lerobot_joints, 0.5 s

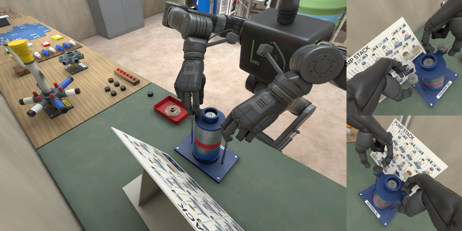R joints 118 16 -88 87 -91 63 -134, 534 84 204, -9 15 -98, 83 55 0, 37, tips 14 20 125, 24 72 126, 6 72 125, -10 40 66, -22 39 59. L joints 125 61 -94 111 87 -70 50, 516 222 203, -2 -17 -98, -99 11 0, 38, tips 16 -20 125, 24 -72 125, 6 -72 125, -10 -40 66, -21 -39 59. Torso joints 177. Camera 818 417 583, -36 -63 -69, -84 54 -5
{"right_j1.pos": 117.9, "right_j2.pos": 16.3, "right_j3.pos": -88.0, "right_j4.pos": 87.4, "right_j5.pos": -90.8, "right_j6.pos": 63.5, "right_j7.pos": -134.4, "right_grip.pos": 39, "right_thumb_x.pos": 13.9, "right_thumb_y.pos": 20.0, "right_thumb_z.pos": 124.8, "right_index_x.pos": 24.1, "right_index_y.pos": 72.1, "right_index_z.pos": 125.8, "right_middle_x.pos": 6.0, "right_middle_y.pos": 72.0, "right_middle_z.pos": 125.0, "right_ring_x.pos": -10.2, "right_ring_y.pos": 39.9, "right_ring_z.pos": 65.9, "right_little_x.pos": -21.7, "right_little_y.pos": 39.2, "right_little_z.pos": 59.1, "left_j1.pos": 125.2, "left_j2.pos": 61.1, "left_j3.pos": -93.8, "left_j4.pos": 111.3, "left_j5.pos": 87.5, "left_j6.pos": -70.1, "left_j7.pos": 50.2, "left_grip.pos": 39, "left_thumb_x.pos": 16.3, "left_thumb_y.pos": -19.7, "left_thumb_z.pos": 124.7, "left_index_x.pos": 23.5, "left_index_y.pos": -72.1, "left_index_z.pos": 125.0, "left_middle_x.pos": 6.2, "left_middle_y.pos": -72.5, "left_middle_z.pos": 124.9, "left_ring_x.pos": -9.9, "left_ring_y.pos": -40.3, "left_ring_z.pos": 65.8, "left_little_x.pos": -21.2, "left_little_y.pos": -39.2, "left_little_z.pos": 59.2, "t1.pos": 177.4}

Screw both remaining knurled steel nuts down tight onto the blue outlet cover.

{"right_j1.pos": 117.1, "right_j2.pos": 18.8, "right_j3.pos": -87.7, "right_j4.pos": 87.7, "right_j5.pos": -90.5, "right_j6.pos": 63.5, "right_j7.pos": -136.7, "right_grip.pos": 37, "right_thumb_x.pos": 14.8, "right_thumb_y.pos": 21.1, "right_thumb_z.pos": 124.1, "right_index_x.pos": 23.9, "right_index_y.pos": 71.9, "right_index_z.pos": 125.7, "right_middle_x.pos": 6.0, "right_middle_y.pos": 71.8, "right_middle_z.pos": 124.9, "right_ring_x.pos": -10.3, "right_ring_y.pos": 39.8, "right_ring_z.pos": 65.9, "right_little_x.pos": -21.4, "right_little_y.pos": 39.2, "right_little_z.pos": 58.4, "left_j1.pos": 124.7, "left_j2.pos": 58.7, "left_j3.pos": -93.0, "left_j4.pos": 113.1, "left_j5.pos": 86.0, "left_j6.pos": -70.7, "left_j7.pos": 54.4, "left_grip.pos": 38, "left_thumb_x.pos": 14.3, "left_thumb_y.pos": -21.7, "left_thumb_z.pos": 123.7, "left_index_x.pos": 23.6, "left_index_y.pos": -72.2, "left_index_z.pos": 125.7, "left_middle_x.pos": 6.2, "left_middle_y.pos": -71.5, "left_middle_z.pos": 125.0, "left_ring_x.pos": -9.9, "left_ring_y.pos": -40.0, "left_ring_z.pos": 65.1, "left_little_x.pos": -21.7, "left_little_y.pos": -39.3, "left_little_z.pos": 58.8, "t1.pos": 177.3}
